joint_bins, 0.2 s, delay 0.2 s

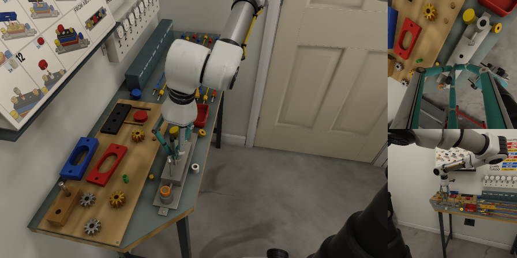R joints 76 49 -105 126 56 -73 -96, 486 -144 80, 17 3 -98, -98 1 -17, 6, tips 0 -6 199, 10 7 199, -8 6 199. Torso joints 503. Base. Camera 314 303 663, 17 -67 -72, -98 -21 -3

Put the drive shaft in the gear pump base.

127 128 127 126 126 129 128 17 128 127 128 128 128 127 128 128 128 128 128 128 128
